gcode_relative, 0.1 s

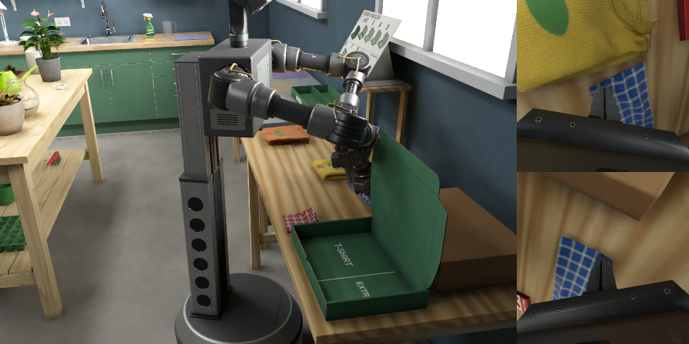R 543 -77 843, 32 12 -94, -48 -83 -27, 2. L 458 110 842, 26 10 -96, 96 -13 25, 2. Base. Camera 459 -1657 1658, -19 89 -41, 98 20 -2

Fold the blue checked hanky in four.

T1 G91 G1 X-1.0 Y-2.0 Z-0.1 A0.0 B0.0 C0.0 S16.5
T2 G91 G1 X-3.0 Y0.0 Z0.0 A0.0 B0.0 C0.0 S16.7
